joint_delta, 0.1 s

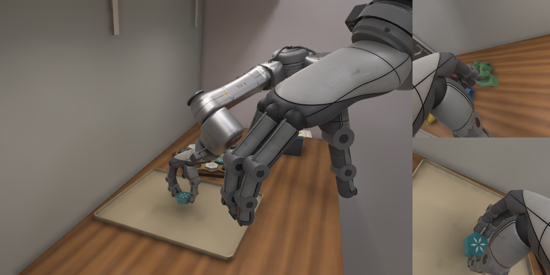R joints 41 75 -52 96 -137 79 -84, 585 -500 53, 0 0 -100, 50 -86 0, 37, tips 14 23 134, 25 75 136, 6 76 135, -10 43 67. L joints 88 41 -64 119 61 -98 92, 614 6 351, 0 0 -100, -100 0 0, 104, tips 9 10 133, 25 -112 135, 6 -113 135, -11 -113 131. Torso joints 776. Base. Camera 793 254 514, -31 -88 -36, -95 32 4

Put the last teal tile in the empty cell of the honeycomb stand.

R478540508486525486510485t500508498i500495499m500497499r500500498 B500500500
